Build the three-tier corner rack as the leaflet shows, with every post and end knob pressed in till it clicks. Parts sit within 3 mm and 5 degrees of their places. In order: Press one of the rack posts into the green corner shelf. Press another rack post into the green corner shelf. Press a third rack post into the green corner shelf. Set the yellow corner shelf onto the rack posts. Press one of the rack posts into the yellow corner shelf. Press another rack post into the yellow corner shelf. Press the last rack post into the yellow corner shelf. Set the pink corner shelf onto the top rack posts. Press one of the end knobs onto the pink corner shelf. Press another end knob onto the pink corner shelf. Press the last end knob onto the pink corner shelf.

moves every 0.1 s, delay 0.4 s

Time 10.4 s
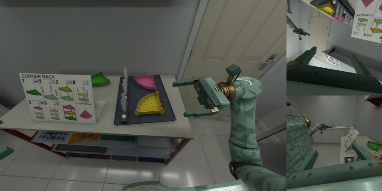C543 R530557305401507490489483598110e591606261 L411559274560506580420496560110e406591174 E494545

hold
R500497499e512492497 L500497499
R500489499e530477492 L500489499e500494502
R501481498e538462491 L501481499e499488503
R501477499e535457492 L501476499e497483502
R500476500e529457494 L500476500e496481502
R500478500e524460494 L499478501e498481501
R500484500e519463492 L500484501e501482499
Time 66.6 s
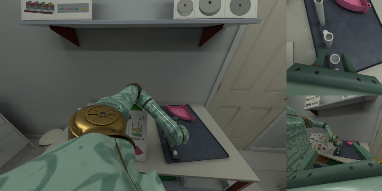C530 R586563223460507591590483540110e565596127 L549638342520585549593500462048e486562357 E566532

L500491499500500500490
L500482499
L499471500
L499464501499499500500
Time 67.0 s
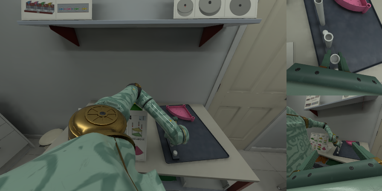C530 R586563223460507591590483540110e565596127 L549638342520585549593500462022e486562357 E566532

L498460503e491480504
L497459506500499500500e489479504
L493459511
L489460517500498501500
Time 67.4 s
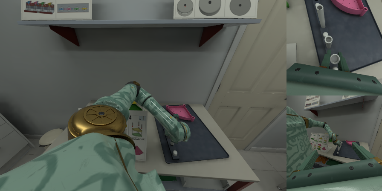C530 R586563223460507591590483540110e565596127 L549630341520585549592500462022e485559358 E566532

L484462524500497500500
L480466530500496500500
L476471536500496500500
L473476541500495501500
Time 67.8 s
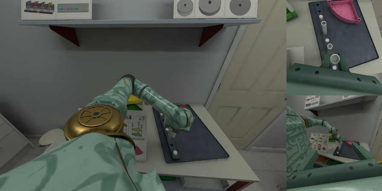C530 R586563223460507591590483540110e565596127 L546610345520585549593500463022e476548360 E566532

L471481544501495501500
L470483546501495500500
L469484545500495500500
L469485545500495500500
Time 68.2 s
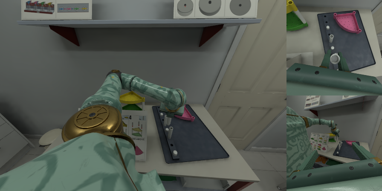C530 R586563223460507591590483540110e565596127 L539598357518585549594499467022e463545359 E566532

L469487546501495500500
L469489547501496500500
L468491547501496500500e484503492
L468493547500495500500e489503495
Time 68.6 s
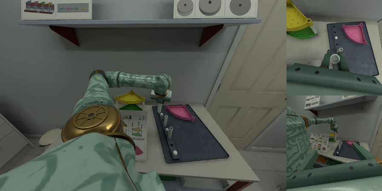C530 R586563223460507591590483540110e565596127 L525589378514585551597500474022e443544353 E566532

L468494547500495501500e493502497
L468496547501495501500e497501499
L468499546501495500500e500502500
L468500547501495500500
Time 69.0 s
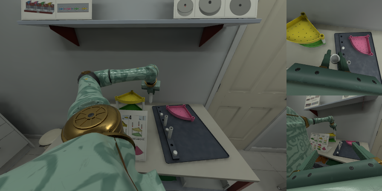C530 R586563223460507591590483540110e565595127 L511585399511585552598500481022e436544349 E566532

L468501548501495500500
L469502547501495500500
L469502546501495501500
L469503546501495501500
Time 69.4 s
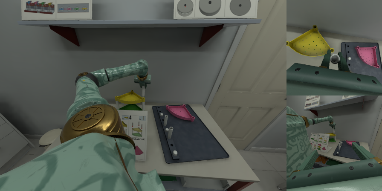C530 R586563223460507591590483540110e565596127 L498584419507585552599500488022e436545349 E566532

L470503545501495501500
L474503541501496500500
L482506528502497500500
L491509514502498501500
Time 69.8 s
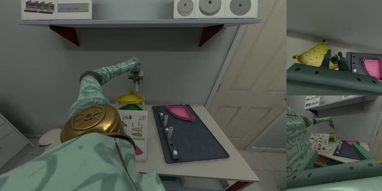C530 R586563223460507591590483540110e565596127 L484585440503585552600500495022e443544352 E566532

L497506506
hold
hold
hold
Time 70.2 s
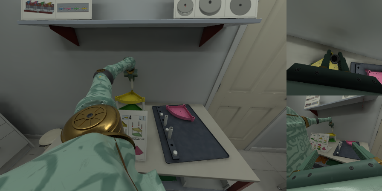C530 R586563223460507591590483540110e565596127 L475587454501585552600499500022e453544356 E566532

L500500499
hold
L500503500
L501509501
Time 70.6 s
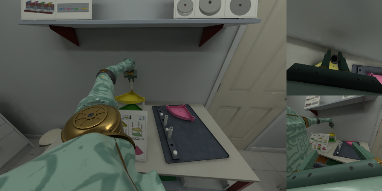C530 R586563223460507591590483540110e565596127 L474589456500585553600500501022e455544357 E566532

L502513501
L501513500
L500511499
L499509499
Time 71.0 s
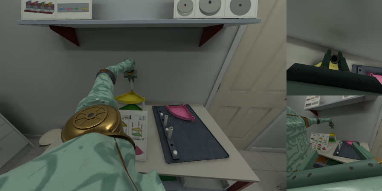C530 R586563223460507591590483540110e565596127 L474590456499585553600500501022e455544357 E566532

L499508499
L500508500500500500500
L500506500
hold
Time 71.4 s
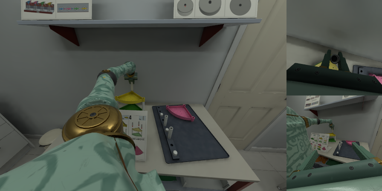C530 R586563223460507591590483540110e565596127 L475595456499585553600500501022e455545357 E566532

L500503500
L500500500
L500497500
L500495500
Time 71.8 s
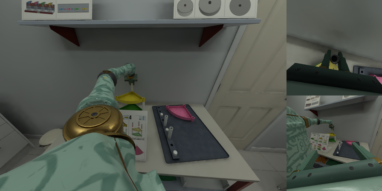C530 R586563223460507591590483540110e565596128 L475598456500584554600499501022e455546357 E566532

L500494499
hold
hold
hold
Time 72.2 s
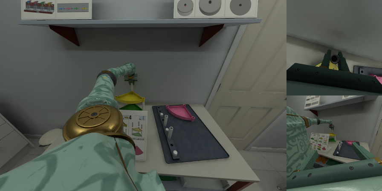C530 R586563223460507591590483540110e565596127 L475597456500585553600500501022e455545357 E566532

L500502499
L500504499500500500526
hold
hold
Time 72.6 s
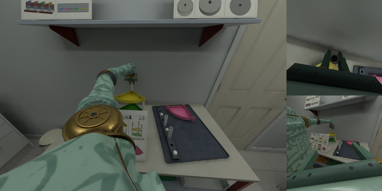C530 R586563223460507591590483540110e565596127 L475596456500584554600500501022e455545357 E566532

hold
L500499500
L500492500
L500484499
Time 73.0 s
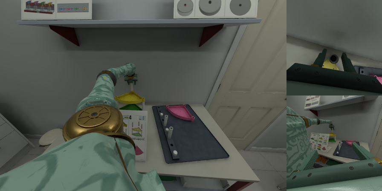C530 R586563223460507591590483540110e565596127 L475597456499584554600500501048e455546357 E566532

L502475494499501500500
L506471488498503500500
L513484474496506501500
L519501461493508501500
L521511455492510501500
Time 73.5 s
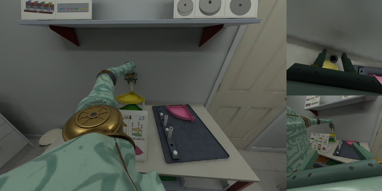C530 R586563223460507591590483540110e565596127 L475593456500585553600500501048e454544356 E566532

Re499500500 L522515453492510501500e477505490
L523516452491510501500
L523517454491510500500
L518523460492509500500
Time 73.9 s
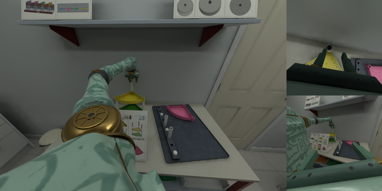C530 R586563223460507591590483540110e565596127 L480587445503587549600501493048e446544354 E566532

L513527469494507500500
L508525482
L503520493498502500500
L500511498
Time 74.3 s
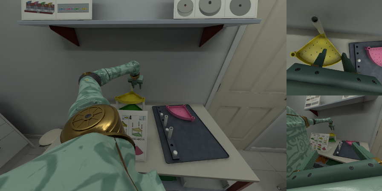C530 R586563223460507591590483540110e565596127 L489593426508592538598501478048e437545350 E566532

hold
hold
hold
hold
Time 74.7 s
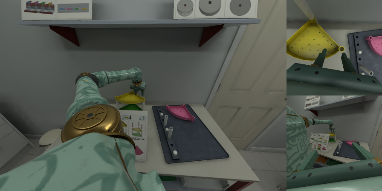C530 R586563223460507591590483540110e565596127 L493604417510594533596500471048e436546349 E566532

L500500500 B503498500
B509495500
B515491500
B520488500
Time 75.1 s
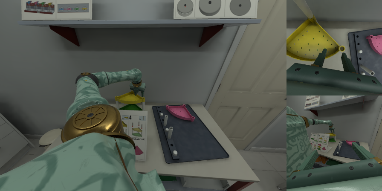C530 R586563223460507591590483540110e565596127 L493604417510594533596500471048e436546349 E566532

B525485500
B529483500
B531482500
B531481500
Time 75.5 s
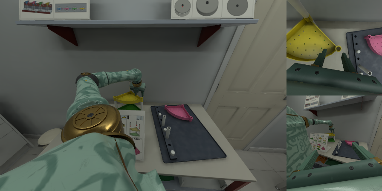C530 R586563223460507591590483540110e564596127 L493605417510594532596500471048e435546349 E566532

B531481500
B529483500
B526485500
B522487500
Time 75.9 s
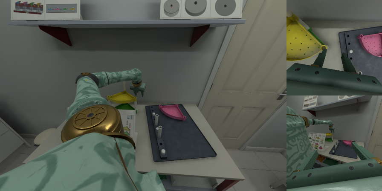C530 R586563223460507591590483540110e563596127 L493605417510594533596500471048e434546349 E566532

B517490500
B511494500
hold
hold
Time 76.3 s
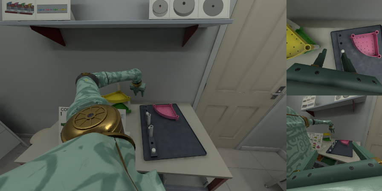C530 R586563223460507591590483540110e563596127 L493605417510594533596500471048e434546349 E566532

hold
hold
hold
hold
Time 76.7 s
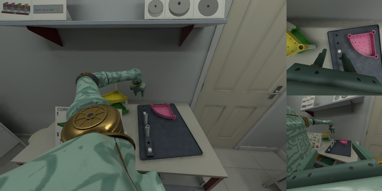C530 R586563223460507591590483540110e565596127 L493605417510594533596500471048e435546349 E566532

hold
L501497496
L505497489
L510506477
